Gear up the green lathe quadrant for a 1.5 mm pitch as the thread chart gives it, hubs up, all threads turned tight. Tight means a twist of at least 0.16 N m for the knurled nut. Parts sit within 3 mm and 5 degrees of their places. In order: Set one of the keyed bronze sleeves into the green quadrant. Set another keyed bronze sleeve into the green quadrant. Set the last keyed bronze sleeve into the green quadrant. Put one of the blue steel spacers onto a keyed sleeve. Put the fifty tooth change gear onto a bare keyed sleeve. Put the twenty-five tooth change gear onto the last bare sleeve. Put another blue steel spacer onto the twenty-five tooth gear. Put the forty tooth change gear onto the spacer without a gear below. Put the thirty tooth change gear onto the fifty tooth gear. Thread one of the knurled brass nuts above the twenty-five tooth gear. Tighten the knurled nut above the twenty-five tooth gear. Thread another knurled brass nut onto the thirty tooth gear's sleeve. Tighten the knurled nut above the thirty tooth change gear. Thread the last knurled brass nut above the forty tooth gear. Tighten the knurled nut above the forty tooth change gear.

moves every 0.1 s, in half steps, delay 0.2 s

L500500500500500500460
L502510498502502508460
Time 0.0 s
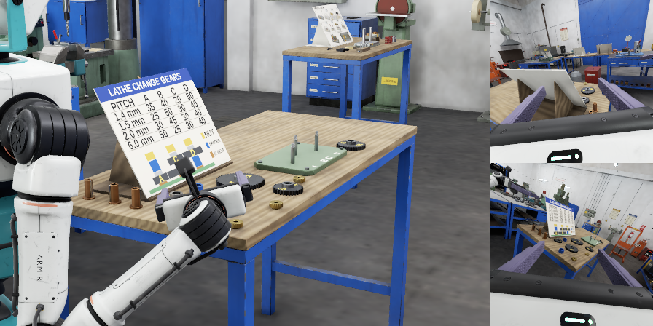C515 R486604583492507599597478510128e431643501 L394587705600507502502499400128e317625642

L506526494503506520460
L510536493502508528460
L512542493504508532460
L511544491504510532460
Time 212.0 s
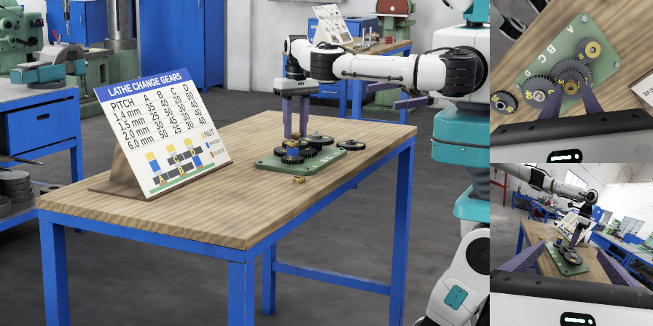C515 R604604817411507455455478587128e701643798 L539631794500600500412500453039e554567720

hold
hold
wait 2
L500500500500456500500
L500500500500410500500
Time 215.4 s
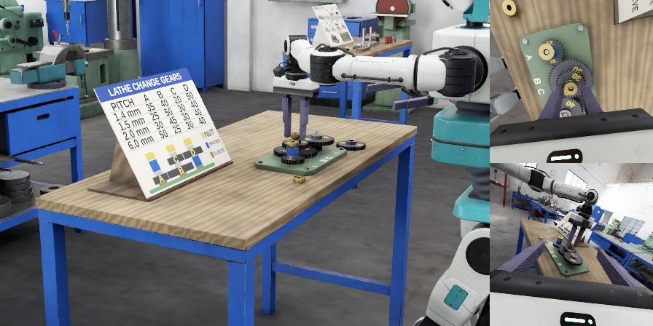C515 R604604817411507455455478587128e701643798 L539631794500600500406500534039e554569720

hold
hold
hold
hold
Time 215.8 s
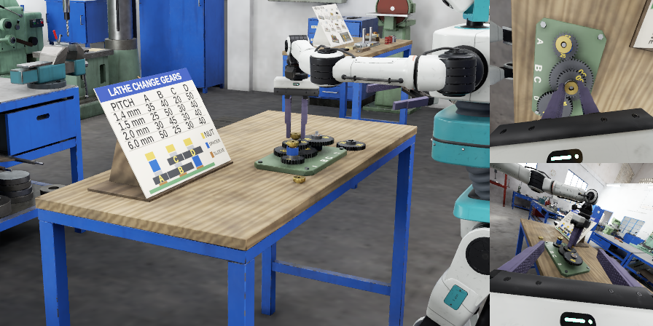C515 R604604817411507455455478587128e701643798 L540631794500600500401500515031e554569720

L498500500500544500500
L498500500500590500500
L498500500500606500500
L498500500500606500500
L498500500500606500500
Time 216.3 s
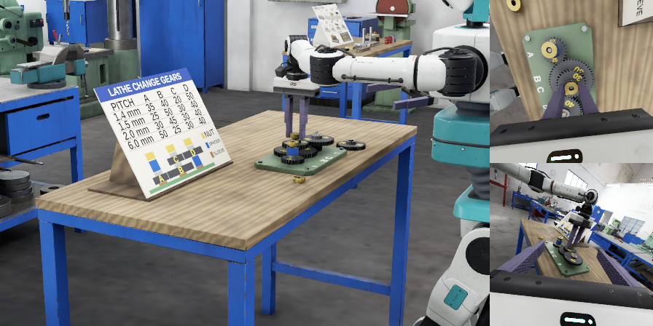C515 R604604817411507455455478587128e701643798 L540631794500600500422500563031e554569720

L498500500500606500500
L498500500500606500500
L498500500500606500500
L498500500500606502500
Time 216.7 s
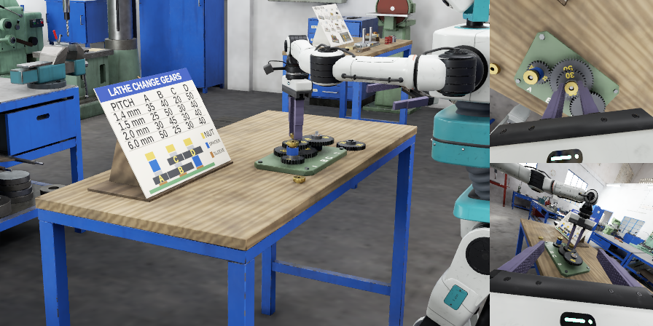C515 R604604817411507455455478587128e701643798 L540631794500600500492500600031e554568720

L498500498500606502500
L498500498500606500500
L498500498500606500500
L498500498500606500500
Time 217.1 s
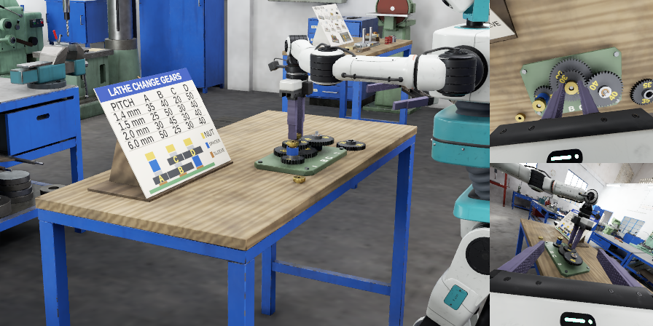C515 R604604817411507455455478587128e701643798 L540631794500600500566500575031e554568720

L498500498500606500500
L498500498500606500500
L498500498500608500500
L498500498500608500500
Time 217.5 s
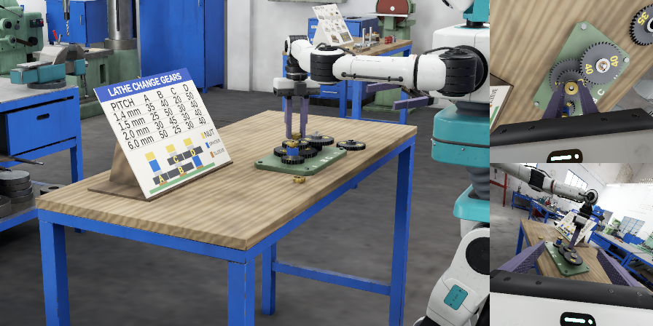C515 R604604817411507455455478587128e701643798 L540631794500600500600500504031e554567720

L498500498500606500500
L498500498500606500500
L496500498500606500500
L496500498500606500500
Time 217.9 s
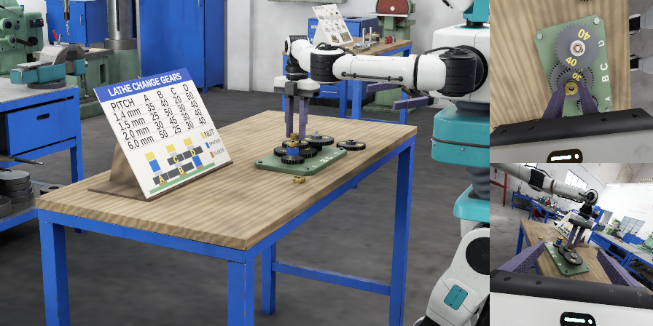C515 R604604817411507455455478587128e701643798 L540631794500600500572500430031e554567720

L496500498500606500500
L496500498500606500500
L496500500500606502500
L496500500500606502500
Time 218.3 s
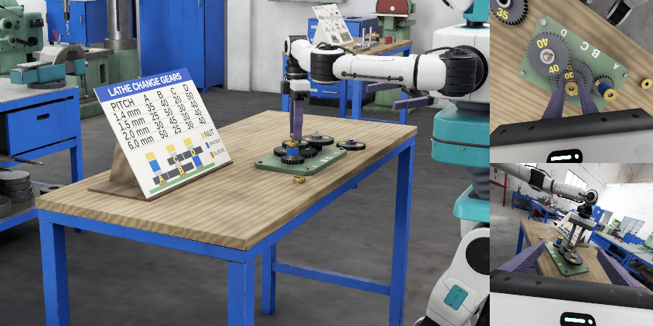C515 R604604817411507455455478587128e701643798 L540631794501600500500500400031e554567720

L498500500500604500500
L500500498500588500500
L500500496500566500500
L498500498500548500500
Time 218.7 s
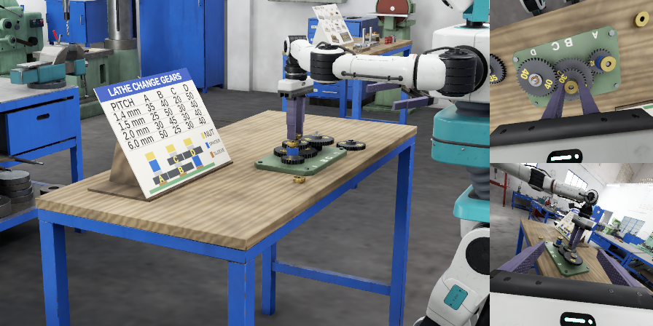C515 R604604817411507455455478587128e701643798 L540631794500600500433500426032e554567720

L498500498498534500500
L500500496498518502500
L498500496500508502500
hold
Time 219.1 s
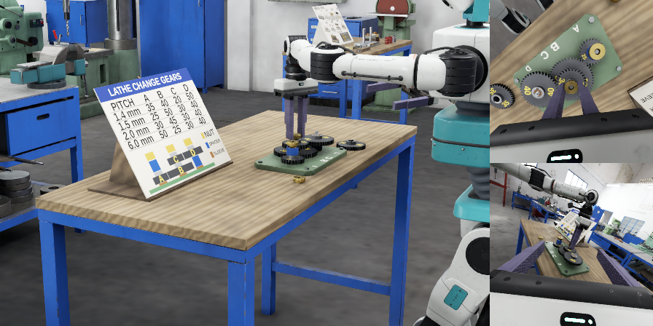C515 R604604817411507455455478587128e701643798 L540631794500600500417500445031e555567720

hold
hold
L498500498498500500525
hold
hold
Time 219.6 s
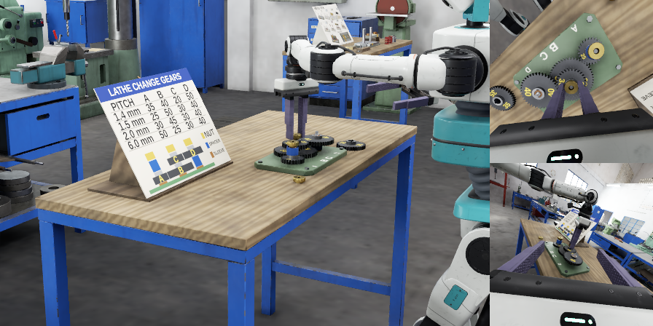C515 R604604817411507455455478587128e701643798 L540631794500600500416500445031e554567720

hold
L502498500
L502488500
L502474500
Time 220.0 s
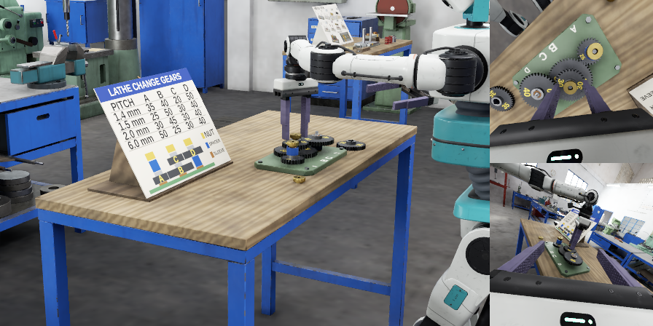C515 R604604817411507455455478587128e701643798 L539631794500600500416500445056e555567720

L500462500
L500454500
L500460500
L500472500500498500500
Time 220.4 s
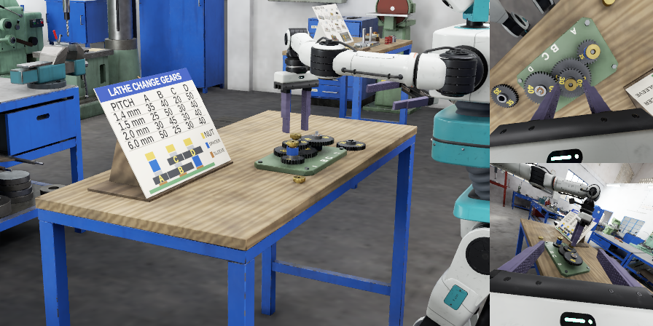C515 R604604817411507455455478587128e701643798 L539623794500600500416500446056e555563721

L500486500500482500500
L500496500500460500500
L500500500500432500500
L500500500500412500500
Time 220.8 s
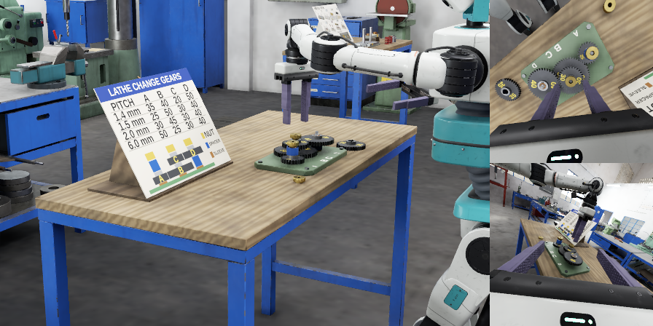C515 R604604817411507455455478587128e701643798 L540619794500600500425500434056e555561721

L500500500500402500500
L500500500500398500500
L500500500500396500500
L500500500500396500500
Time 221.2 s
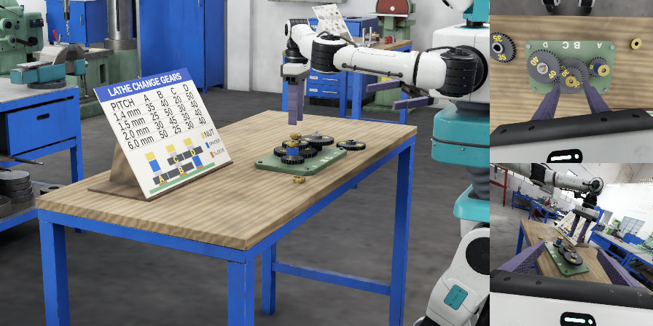C515 R604604817411507455455478587128e701643798 L540619794500600500487500401056e555561721

L500500500500396500500
L500500500500396500500
L500500500500400500500
L500500500502408500500
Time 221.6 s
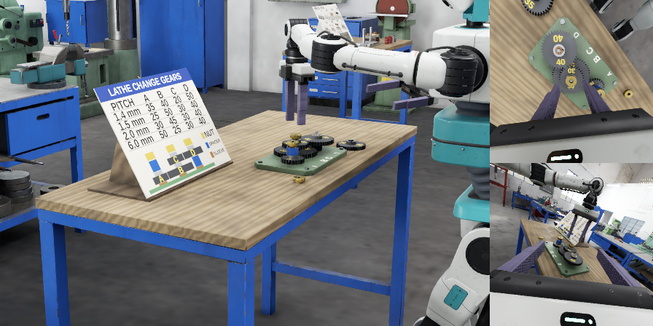C515 R604604817411507455455478587128e701643798 L539619794500600500562500421056e555560721

L500500500502428500500
L500500498500450500500
L501502482500468500500
L500502464500480500500
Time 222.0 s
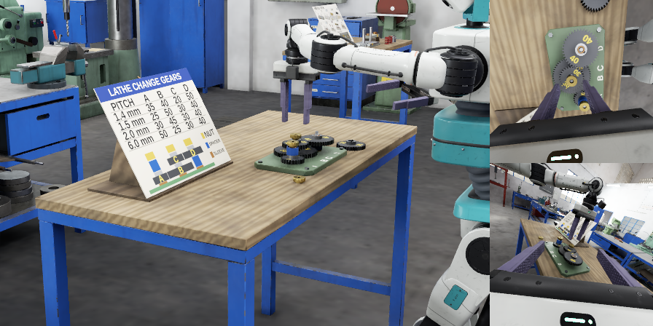C515 R604604817411507455455478587128e701643798 L540619794500600500594500466056e555560721

L498502440500478500500
L499504420500472500500
L502506408500468498500
L502504406500466498500
